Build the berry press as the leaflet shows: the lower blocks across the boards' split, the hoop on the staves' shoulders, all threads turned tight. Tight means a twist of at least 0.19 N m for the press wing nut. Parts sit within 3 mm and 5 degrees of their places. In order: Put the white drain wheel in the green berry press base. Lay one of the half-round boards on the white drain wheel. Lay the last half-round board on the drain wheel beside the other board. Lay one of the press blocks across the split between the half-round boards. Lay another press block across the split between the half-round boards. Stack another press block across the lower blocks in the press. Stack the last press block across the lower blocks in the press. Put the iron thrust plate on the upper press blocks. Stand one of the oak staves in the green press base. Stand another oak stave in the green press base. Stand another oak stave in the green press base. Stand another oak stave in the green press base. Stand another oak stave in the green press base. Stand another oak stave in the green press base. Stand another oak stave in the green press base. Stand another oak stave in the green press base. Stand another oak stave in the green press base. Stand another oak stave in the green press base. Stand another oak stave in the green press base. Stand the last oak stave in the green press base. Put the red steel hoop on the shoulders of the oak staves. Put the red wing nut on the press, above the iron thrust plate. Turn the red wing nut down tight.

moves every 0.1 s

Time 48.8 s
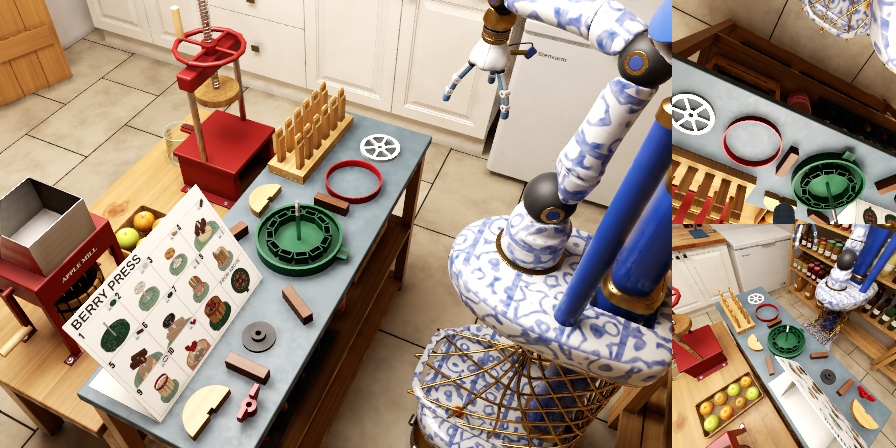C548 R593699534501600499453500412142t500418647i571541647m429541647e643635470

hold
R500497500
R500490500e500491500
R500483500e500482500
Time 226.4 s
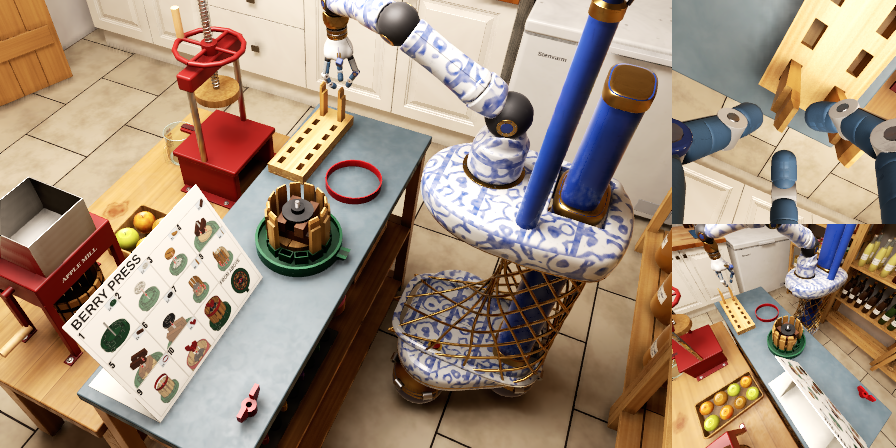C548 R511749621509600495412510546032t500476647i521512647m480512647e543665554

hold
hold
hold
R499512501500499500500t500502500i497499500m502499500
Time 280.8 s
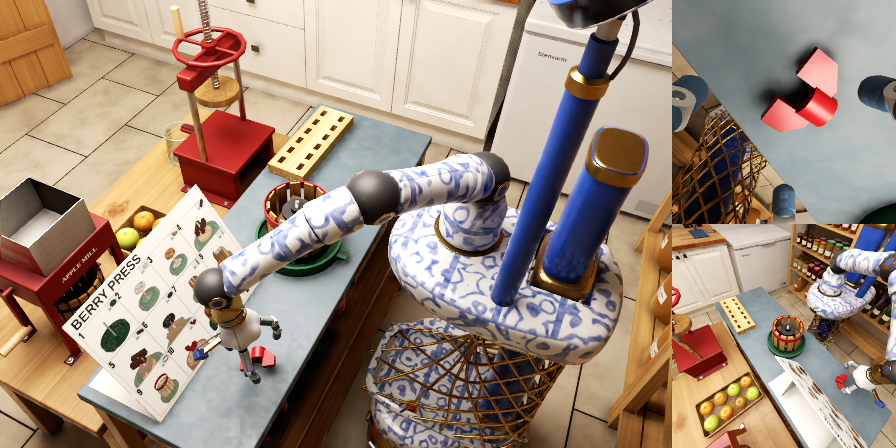C548 R466773401520598503487499599103t500440647i551529647m449529647e523676425

R494515484499514501500
R497509493499508501500
R499502498
hold
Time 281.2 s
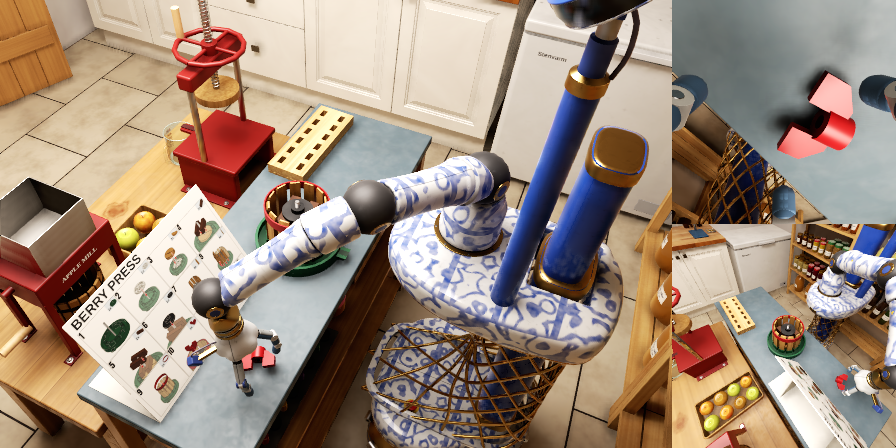C548 R465777398519598501497500600103t500440647i552530647m448530646e522681424

hold
R503512500500499499500
R505523500
R504522500500499499500
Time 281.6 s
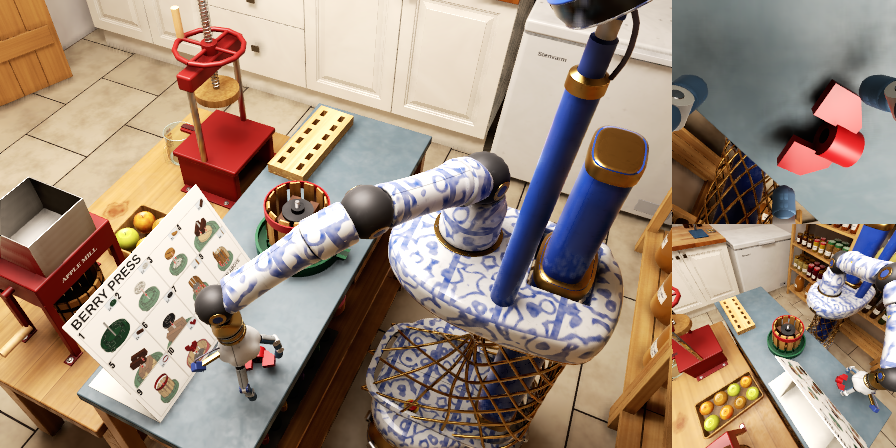C548 R466783398521598501496500600103t500440647i552530647m448530646e521684424

R504515500
R502509500
R501505500
R501502500
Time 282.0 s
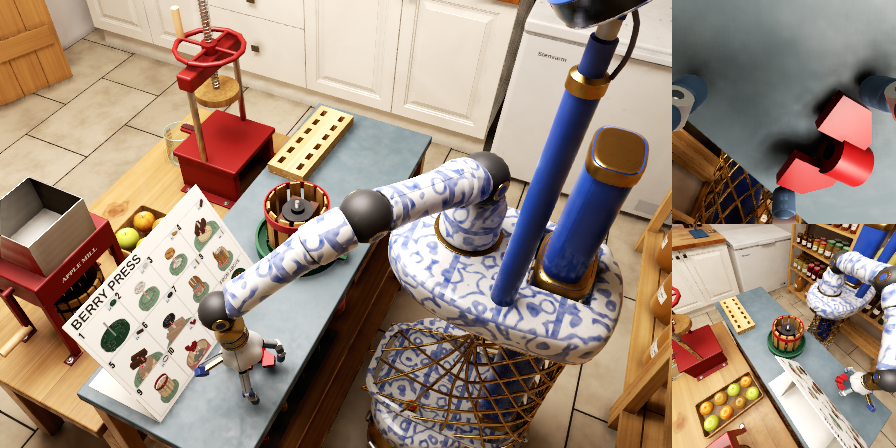C548 R467786398521598501496500600103t500440647i551530646m448530646e520686423

hold
hold
hold
Rt500507500i495497500m505497500
Rt500512500i490494500m510494500
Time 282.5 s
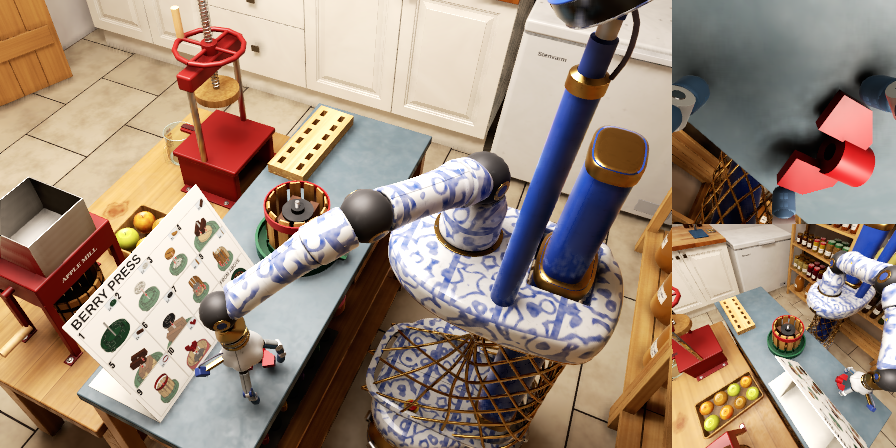C548 R467787398520598501496500600099t500443647i551529646m450529646e521686423

R500502500t500504500i495497501m504498501
Rt500505499i492495500m507496500
R501501500t500506500i489494500m510495500
hold
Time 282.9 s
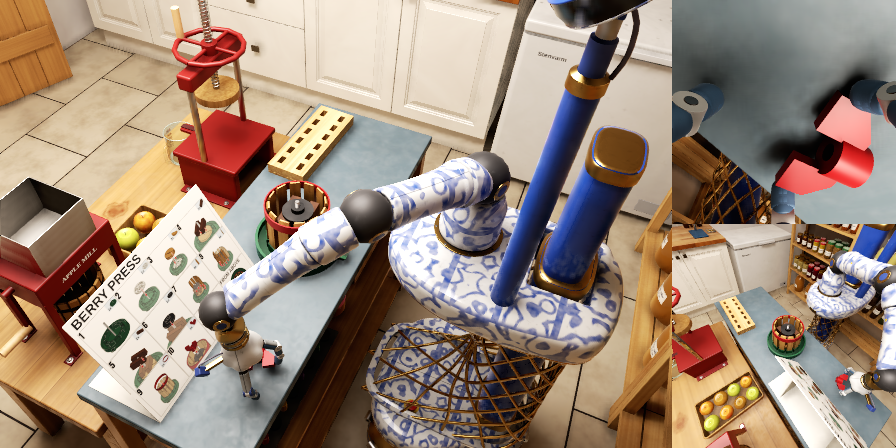C548 R467787398520598501496499600086t500452646i547526646m454525647e521686423

Rt500509499i486492499m513493498
Rt500506499i486493499
Rm513495499
Rt500494500i495500500m504502500
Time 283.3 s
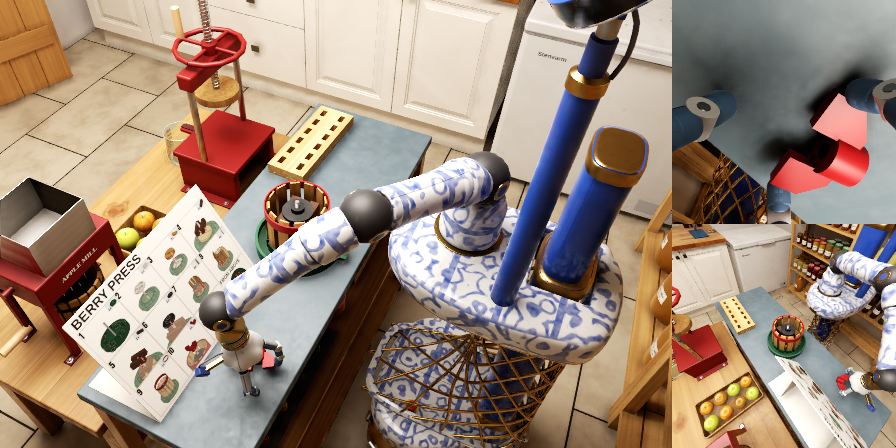C548 R467787398520598501496499600079t500458646i546524646m455521646e521686423

Rt500494501i494500501
Ri493500500m506503500
Ri492500500m507502500
Rt500499500i491499500m508502500
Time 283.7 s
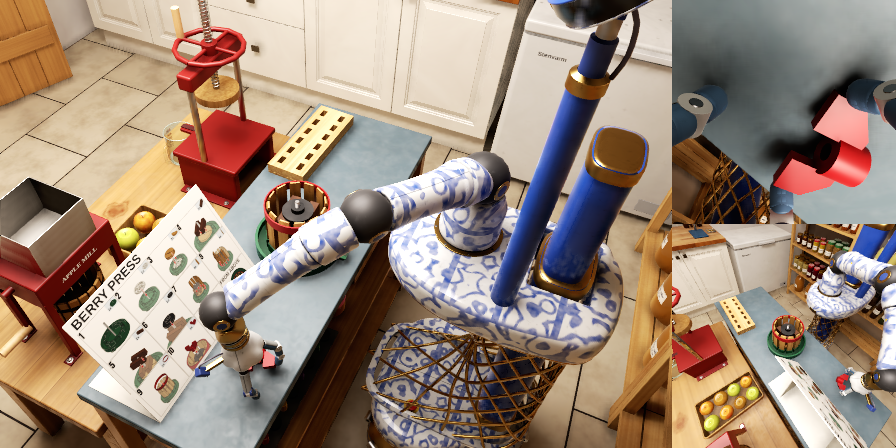C548 R467787398520598501496500600085t500452647i546525646m454525647e521686423

Ri490499500m509501500
Rm510500500
Ri489499500m511499500
Ri488499500
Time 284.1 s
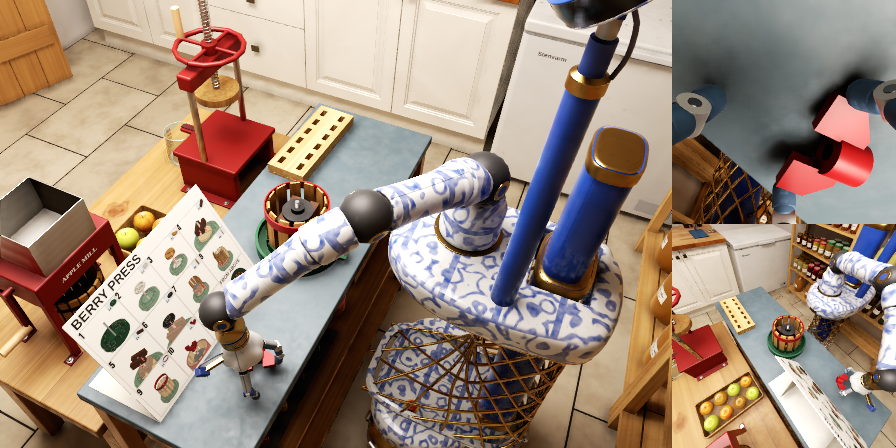C548 R467787398520598501495500600086t500452646i546525646m454527647e521686423

R500498502500500502500i487499500m512498499
R501495504499499506500i486499500m513497499
R501491506499499509500m514497499
R501489509500499510500i485498499m515496499
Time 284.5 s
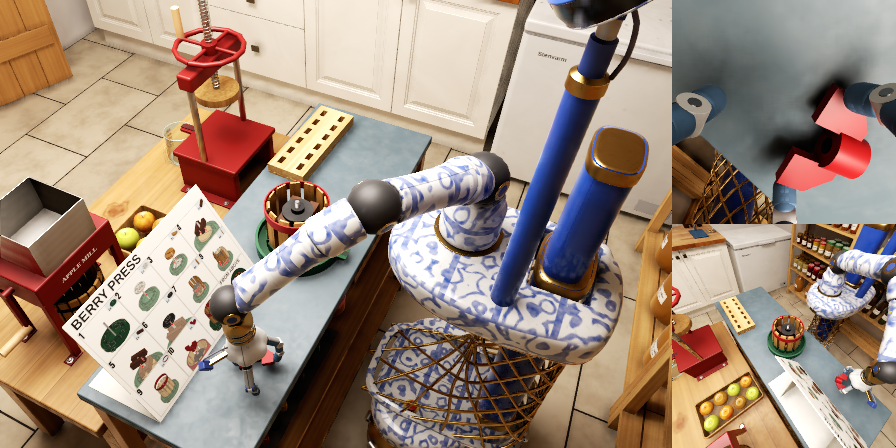C548 R467785400511599500494500600083t500452646i543525647m457525647e524679423

R501490511500498510500i488498499
R501491513500498509500
R501493514500499505500m513498498
R500495514i487497498m513498498
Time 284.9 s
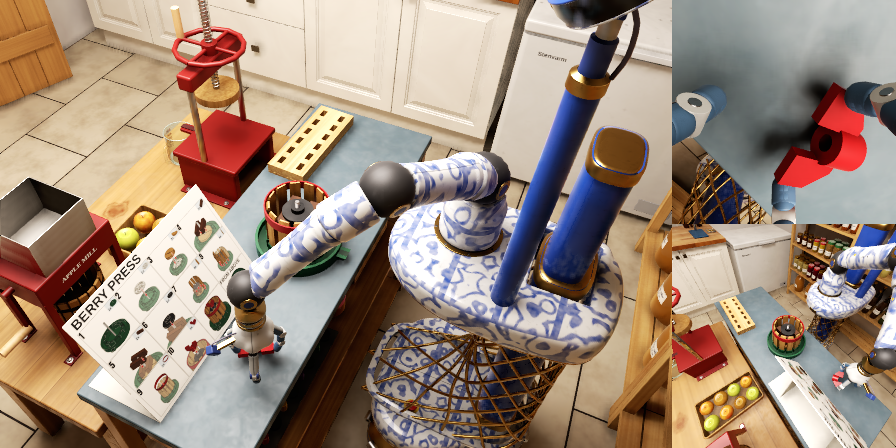C548 R467782406500600499492501600082t500452646i544525647m458524647e529670423

R499498513i486497498
R499500512
R500501510i485496497
R500502508
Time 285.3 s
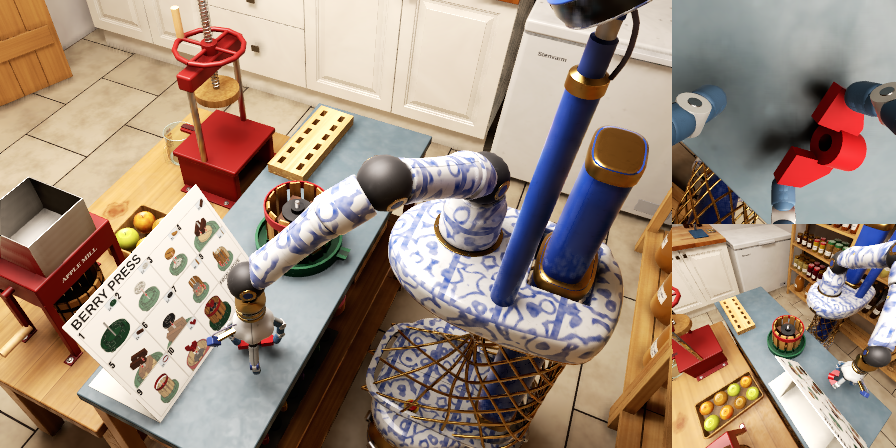C548 R466782411500600500492500600082t500452646i544525647m458524647e528668426

R500501504i484496496
hold
Ri483497497m514499498
hold
hold
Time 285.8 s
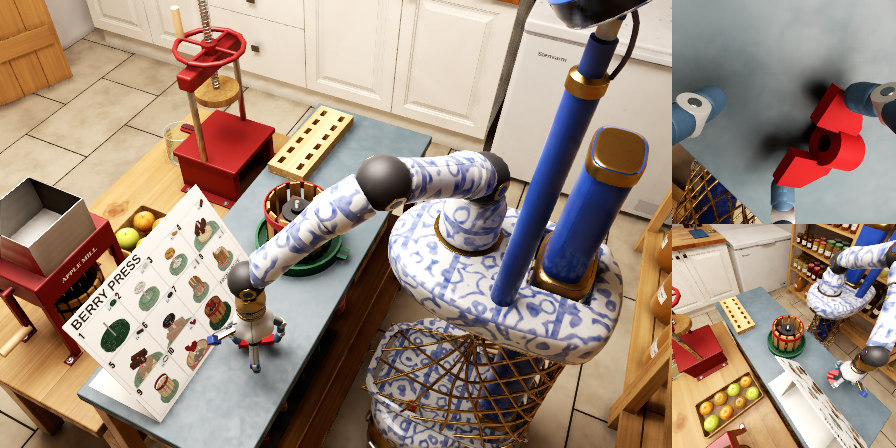C548 R466783411500600500492500600082t500452646i544524646m457524646e527668426

R499497499496501501500i482496497
R498494497491501500500
R498493496487501500500m515499498
R498494496485501500500i481496497
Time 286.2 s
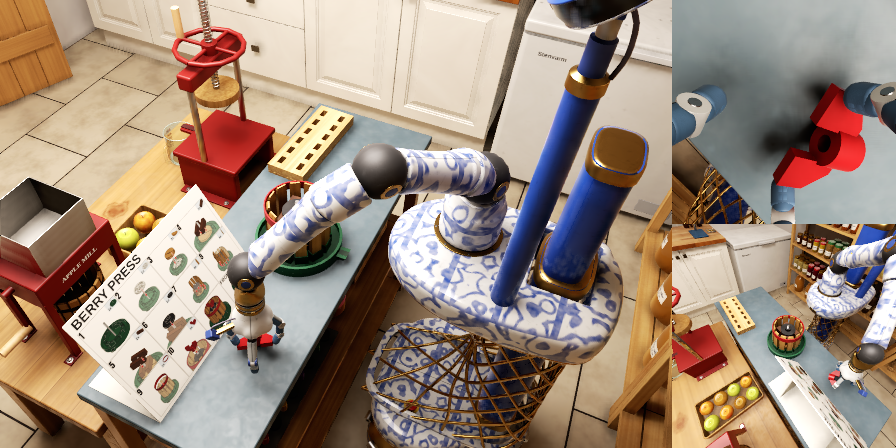C548 R466781409500599488494512599082t500452646i543524646m457524646e525665432

R497493495483501501500m516499498
R496494494482501501500e488494532
R496494494481502500500i480496497e487497534
R497495494480502500500m517499498e485501539
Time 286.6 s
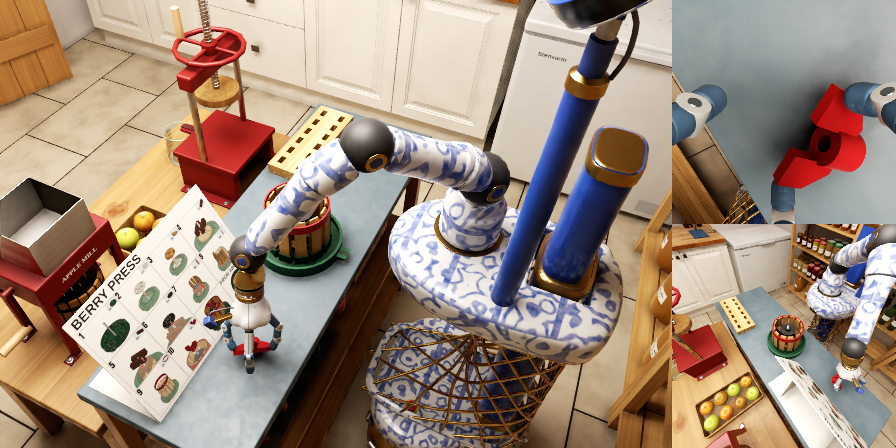C548 R464778405499592462496538592082t500452646i543524646m457524646e520662446

R497497495478502500500e484505542
R497498494478502500500i479495497e483511542
R497498493478502500500
R497499494479501501500m518499498
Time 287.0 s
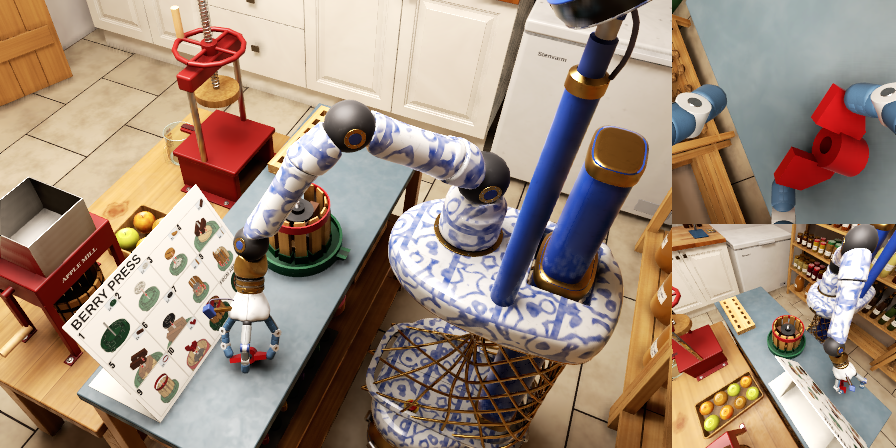C548 R462776402497575434498566575082t500452646i543525647m457524646e512667463

R497501494479501501500i478494497
R497502493480502500500
R498503494481502500500
R498503494482501501500i478494496m519498498
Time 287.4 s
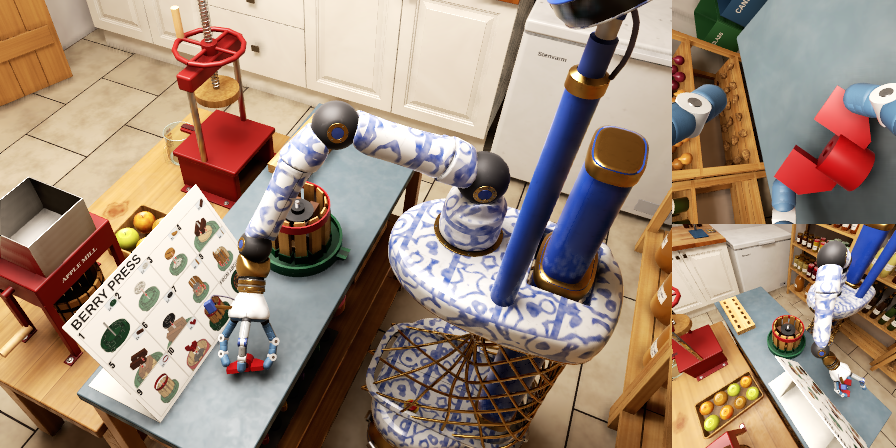C548 R460776398495553415499585553082t500452646i543525647m457525647e506678477

R498502495485501501500
R499502496489501500500i477494496
R499501498492501500500m520497497
R500501498
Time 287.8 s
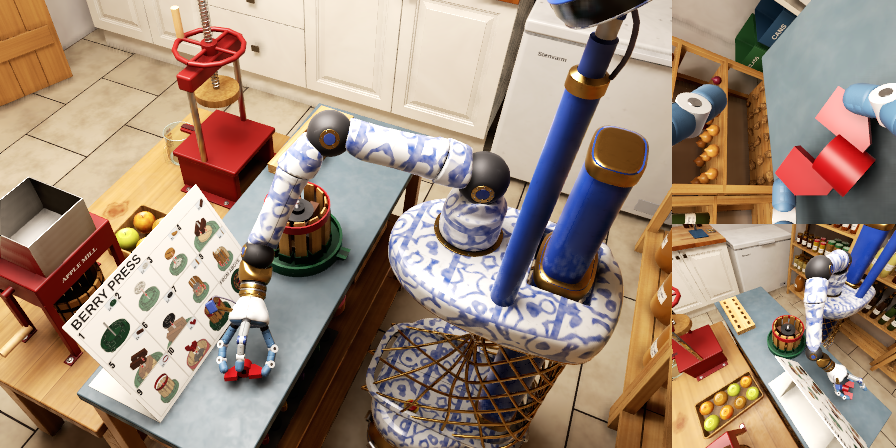C548 R459776397493537407500593537082t500452646i543525647m457525647e504688483

R500501499498500500500i477493495
Rm521496497
hold
Ri476494495
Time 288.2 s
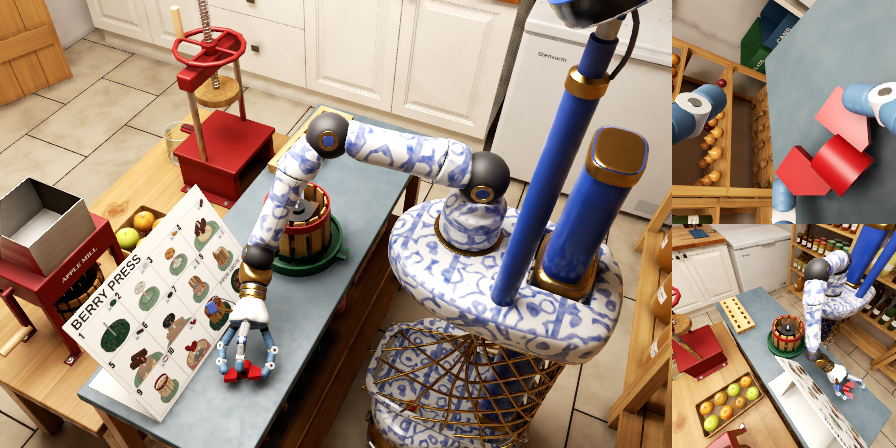C548 R459777396493535407500594535082t500452646i543524647m457525647e504689484

Rm522496496
R500497502
R500495504
R500494505m522495496
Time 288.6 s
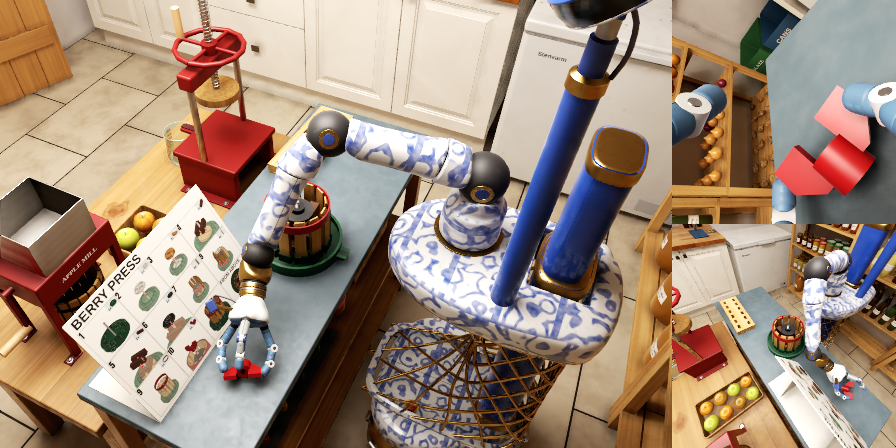C548 R459776397493535407500593536082t500452646i543524647m457525647e504688484

R501493505i475494494m523495496
R501493504
R500494503
Ri474494494
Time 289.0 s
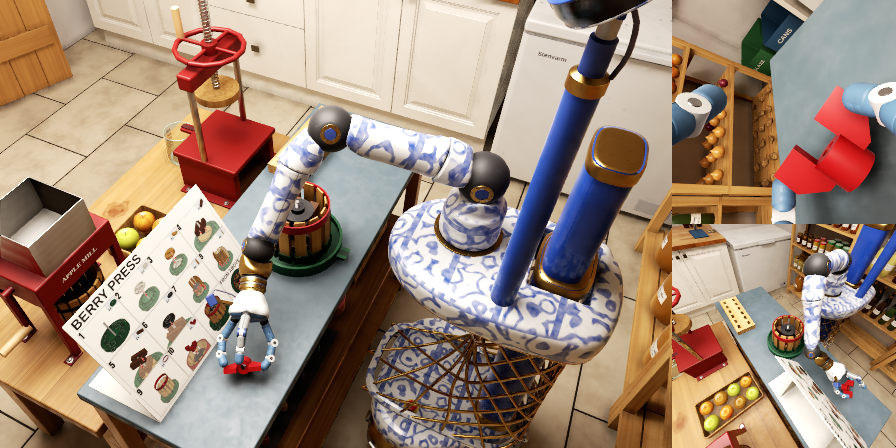C548 R459773399493535407500593535082t500452646i543524647m457525647e505686485

R500498501m524495496
hold
hold
Ri473494493
R500500498
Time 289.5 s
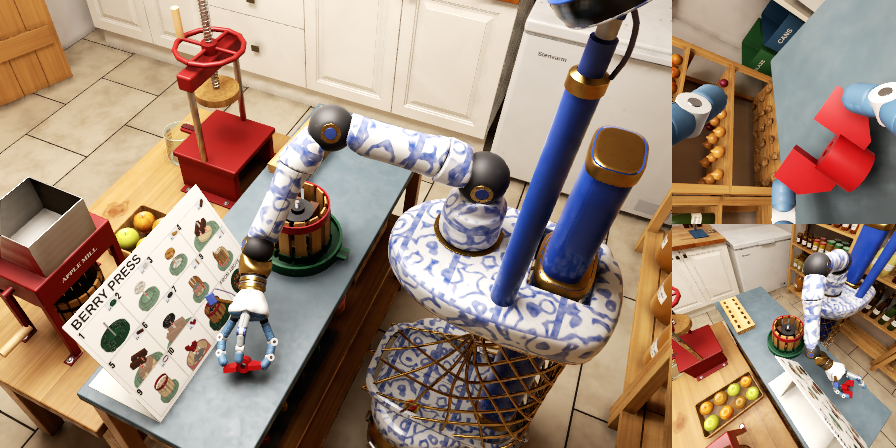C548 R459773399493535407500594535082t500452646i543524647m457525647e505686485

R500501492m525495495
R500502487
R500503487m525494495
R500503491i472494493
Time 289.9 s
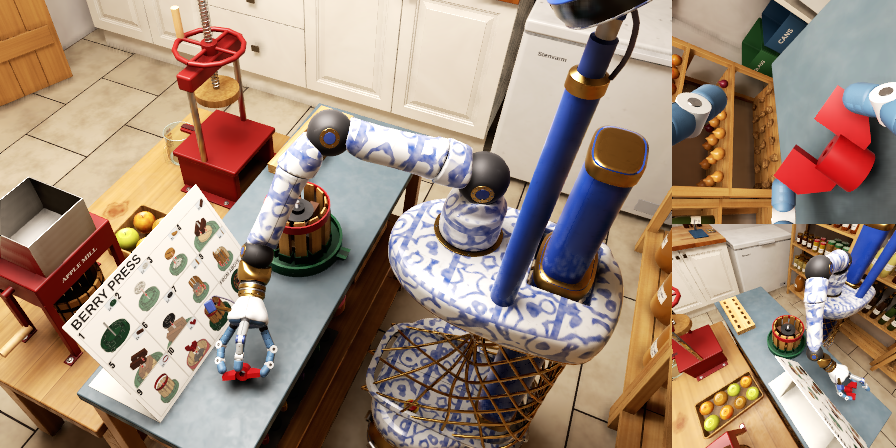C548 R459774395493535407500594535082t500452646i543524647m457524646e504688483

R500503496m525495495
R501502500m526495495
R501501503
R500500505i471493492
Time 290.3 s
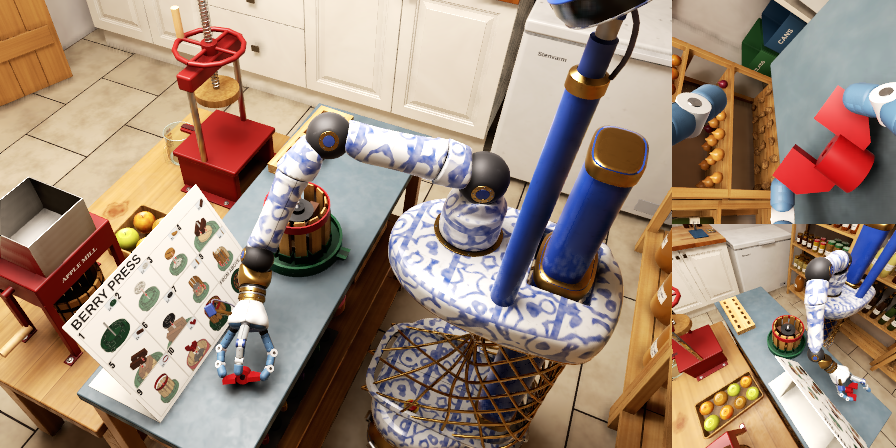C548 R459775394493535407500594535081t500452646i543524647m457523646e504689483

R500500506
R500499506
R500499506i471494492m527497495
R500500506
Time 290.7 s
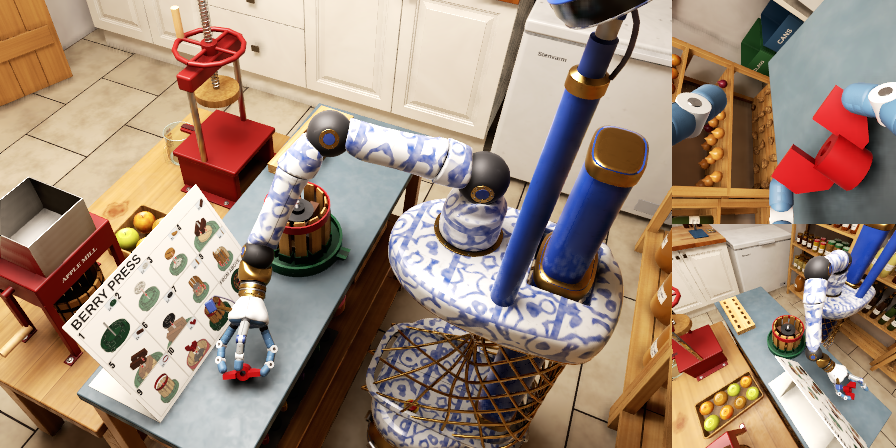C548 R459775396493535407500594535081t500452646i543524646m457523646e504688484

R501500506i470494492m528498495
R501501506
R501502506
R500502506m528499495
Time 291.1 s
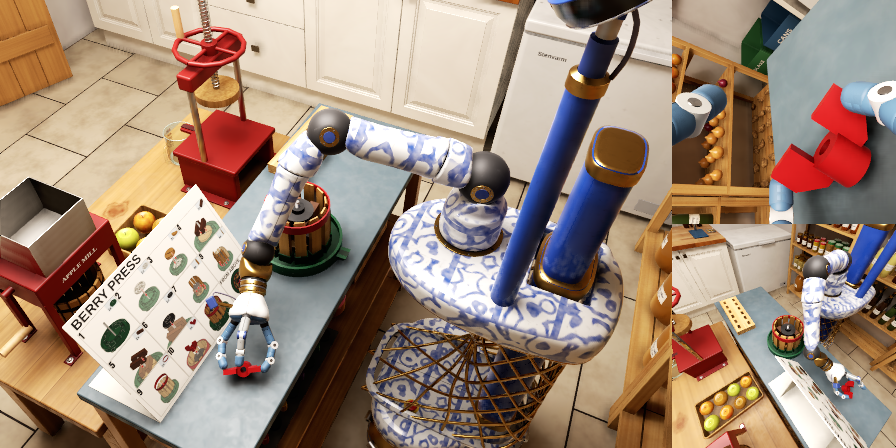C548 R459775399493535407499594535080t500452646i543522646m457522646e504688485

R500503506i469496492m528499495
R500503505m528500495
R500503503i468497492m529501495
Ri467498492
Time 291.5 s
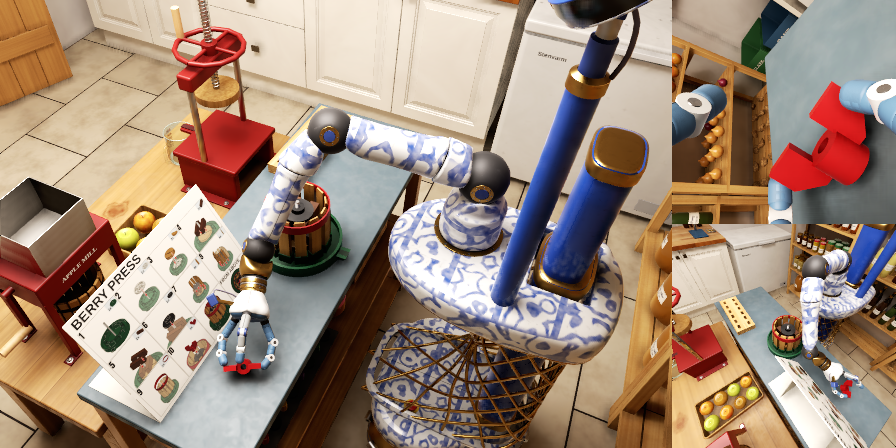C548 R459775400493535407499594535080t500452646i544521646m458521646e504688486

Rm529503495
Ri467499492
Ri466499492m529504495
Ri466500492
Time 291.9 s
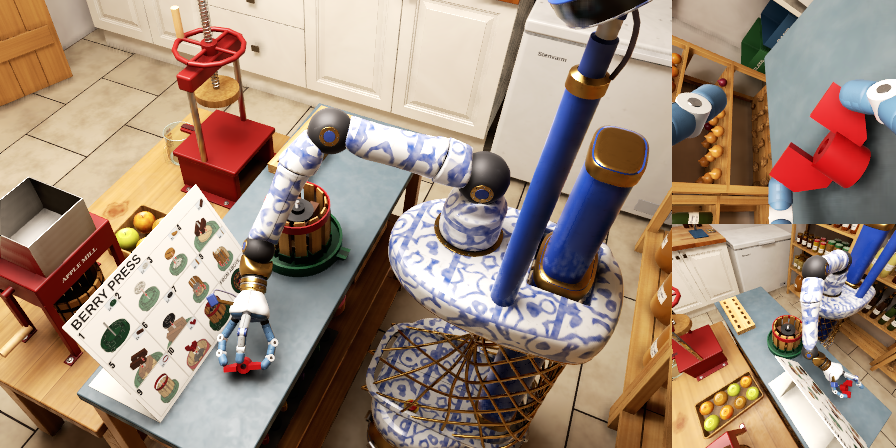C548 R459776400493535407499594535080t500452646i544521646m458521646e504689486

R501502502m529504495
R500502504501500500500i465501492m529505495
R500502505502500500500
R500502506503500499500
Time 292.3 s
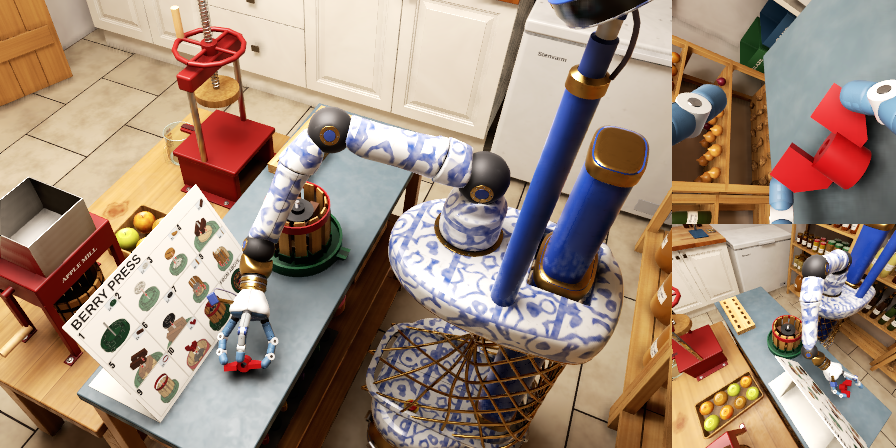C548 R459775401493536407499593536080t500452646i543522646m458522647e505688486

R500502507i464502491m530505494
R500502507502501500500
R500502506503501500500m530506494
R500503506i463502491
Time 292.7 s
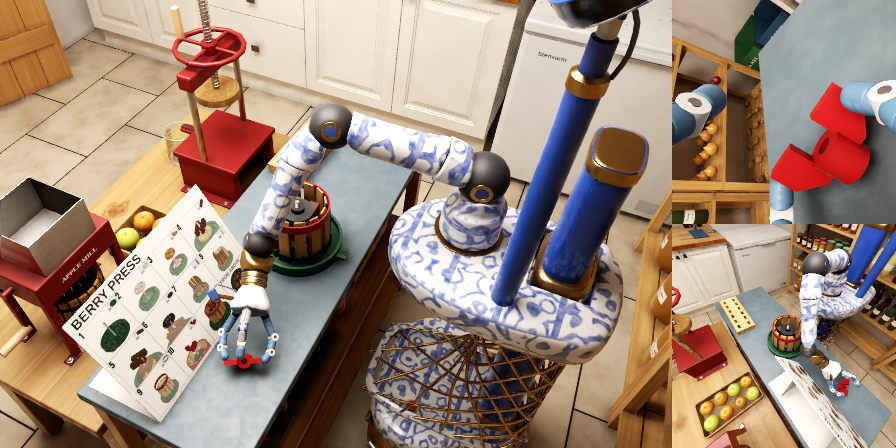C548 R459775404492538408499592539081t500452646i543523646m458522647e505686487

R500503506503500499500i463502491
R501503506m530507494
R501502504502500500500
Ri462501490m530506494
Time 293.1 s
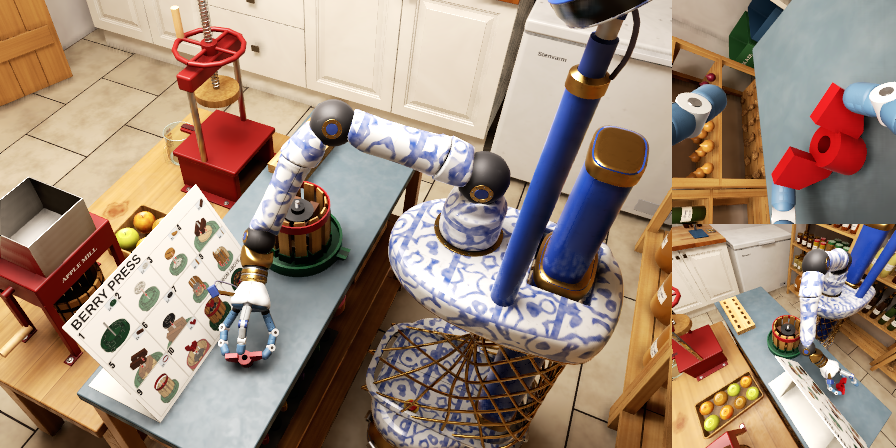C548 R459775406492541409499591541082t500452646i543525647m458525646e506684487

hold
Ri462500490m531504494
hold
R500500500500500500500m531503494
Ri461499489
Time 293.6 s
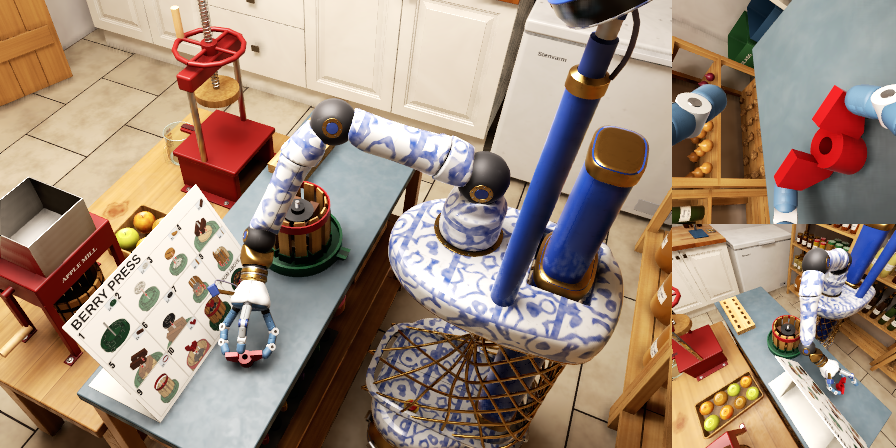C548 R459775406492541409499591541083t500452646i543527647m457527646e506684488

Rm532502494
Ri461497489m532501494
R500500500500500500500i461496489
Rm533500494
Ri462495489
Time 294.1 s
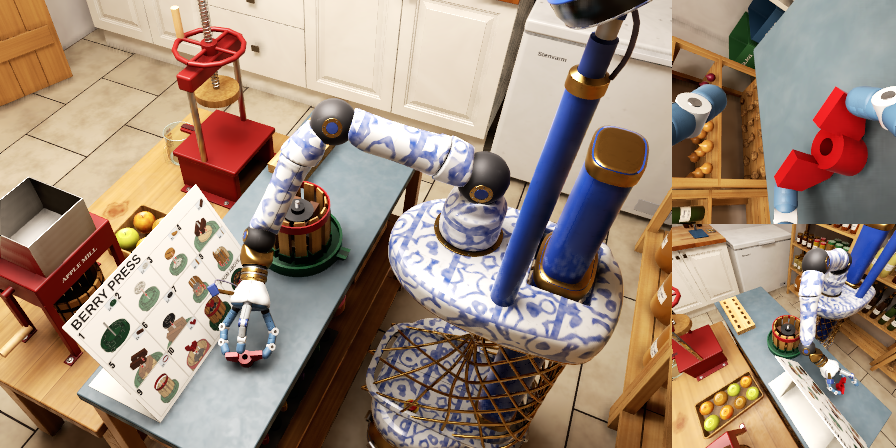C548 R459775406492540409499591540083t500452646i542527647m457527647e506684488

Ri462494488m534499493
R500500500500500500500i462493488
Rm534498493
Ri462492488
Rm535497493
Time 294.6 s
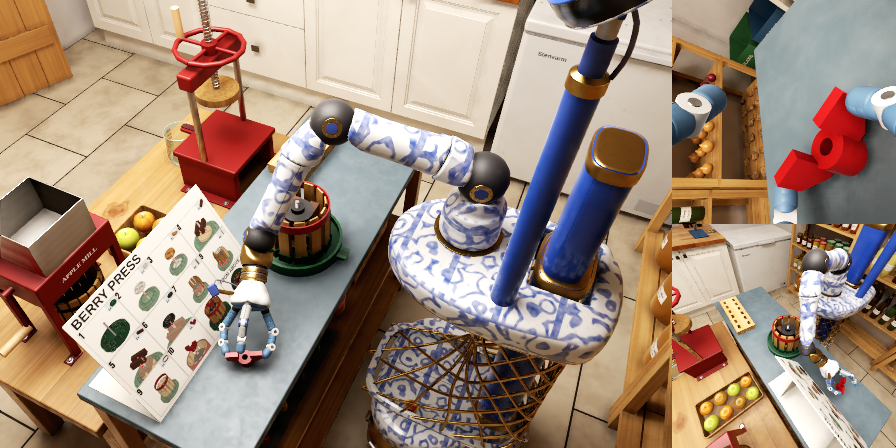C548 R459775406492540409499592540083t500452646i542527647m457527647e506684488

Rt500498500i463492489m534497493
Rt500493500i468495491m529500495
Rt500489500i472497493m525503497
Ri473498494m524503497
Rt500495500i475498495m522503498
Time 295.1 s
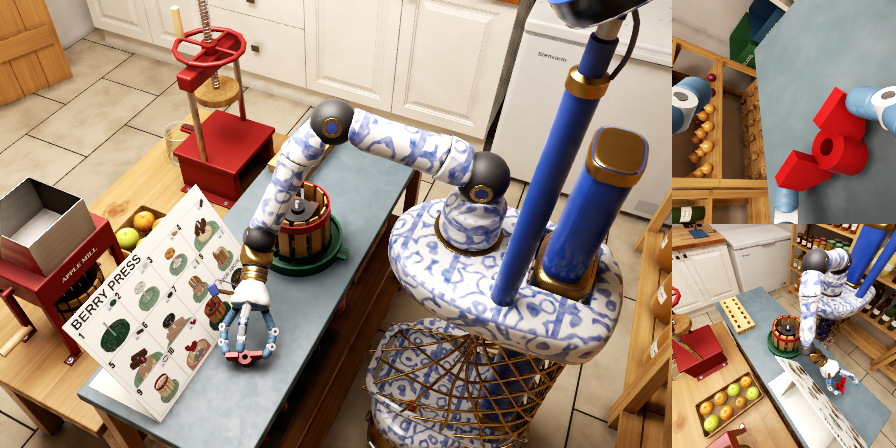C548 R459775406492540409499592540091t500442647i542527647m456528647e506684488

Ri476498495m521503498
Ri478499496m520503498
Ri480499496m519503498
Ri481500497m517503498
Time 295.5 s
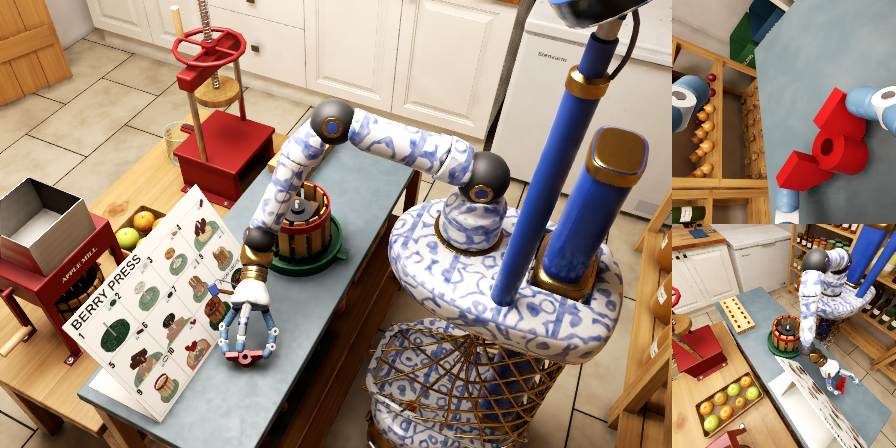C548 R459775406492540409499592540092t500441647i542527647m456529647e506684488

Ri483500497m516503498
Ri485500497m514503498
Ri486501498m513503499
Ri488501498m512503499
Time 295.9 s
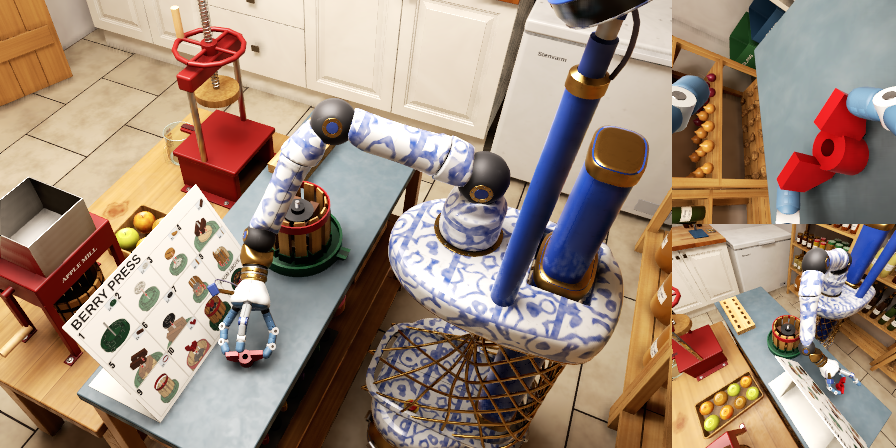C548 R459775407492540409499592540093t500441647i542528646m456530647e506684488

Ri490501499m511503500
Ri491501499m510503500
Ri493501500m508503500
Ri495501500m508502500
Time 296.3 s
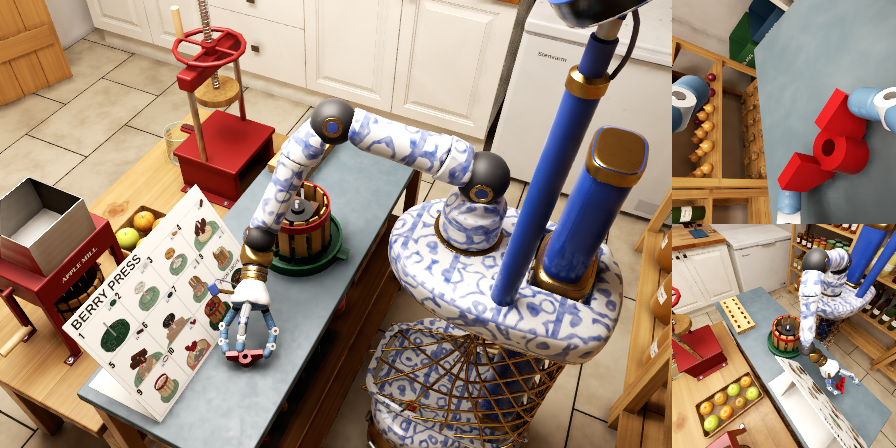C548 R459775407492540409499591540094t500441647i543529647m455531647e506684488

Ri496502500m506502500
Ri498502500m505502500
Ri499502500m504502500
Ri501502500m502502500
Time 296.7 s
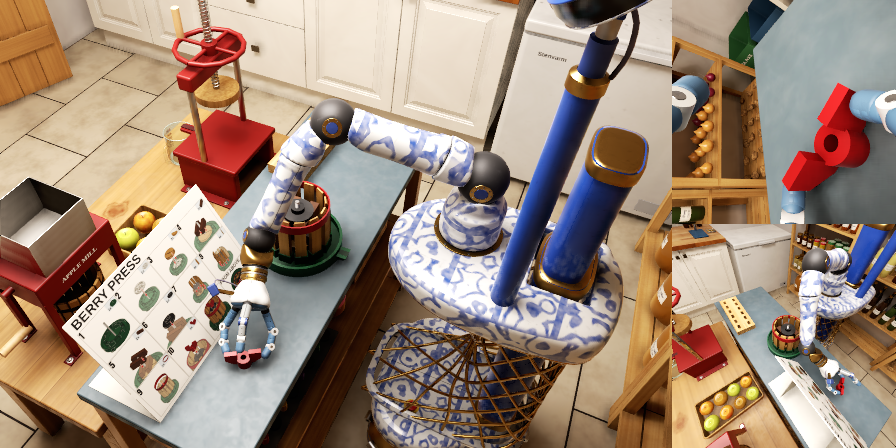C548 R459775406492540409499591541094t500441647i542531647m458533647e506684488

Ri502502500m500501500
Ri506499500m498501500
Ri508498500m496500500
Ri507498500m492496500
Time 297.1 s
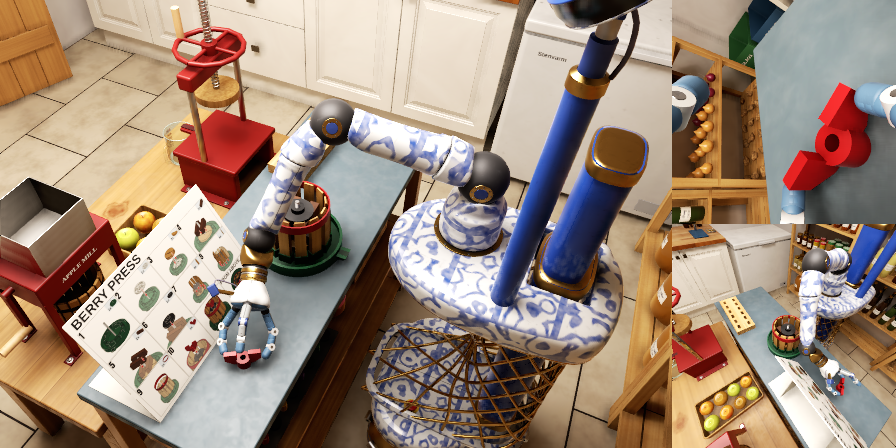C548 R459775406492540409499591541098t500441647i548530647m456534647e506684488

Rm493496500
Rm494497500
hold
hold
hold
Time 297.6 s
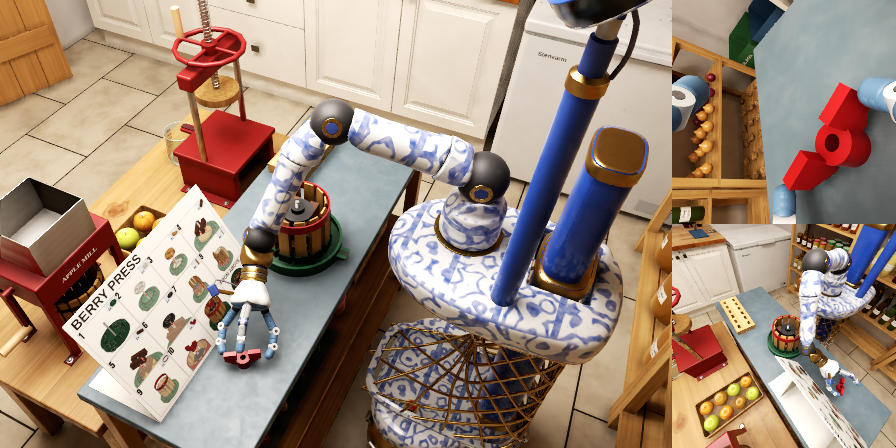C548 R459775406492540409499591540102t500441647i550529647m449530647e506684488

R500498500506499499500
R500496499511499499500
R500494498515498500500
R500492499519497500500
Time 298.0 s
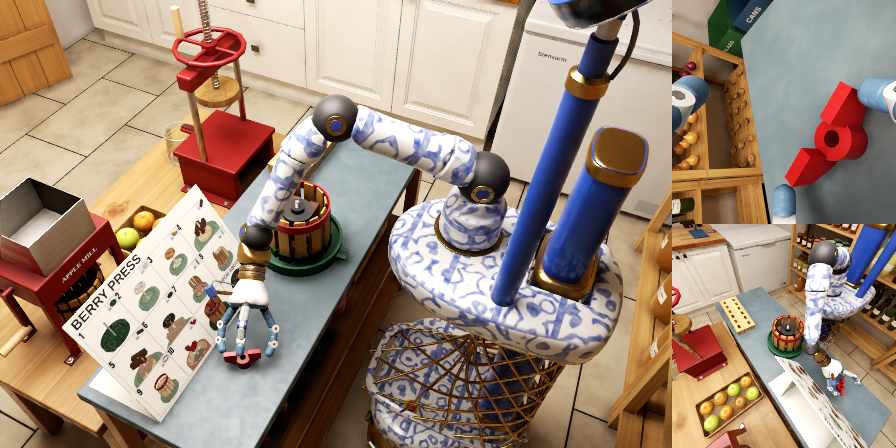C548 R459774406494553415498585553102t500441647i550529647m449530647e508676482

R499491499522497500500
R498492498524497500500
R498495498526496500500
R498497497527496500500
